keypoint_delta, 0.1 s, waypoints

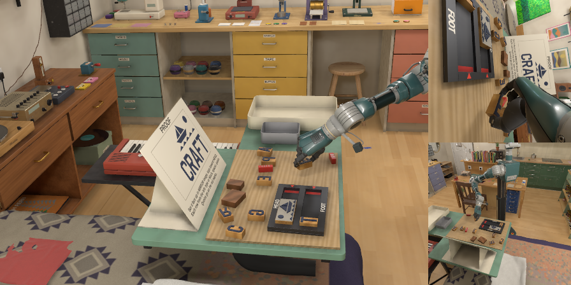R 253 824 1543, -23 85 48, -90 0 -43, 29, tips 15 16 124, 15 76 125, 6 45 62, -10 43 56, -22 42 51. Base. Camera 1762, -3 43 90, 100 6 0

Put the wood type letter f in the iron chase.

R513500492458501484493500485t501521496i502479496m500499501r500500500l500500500 B500500500
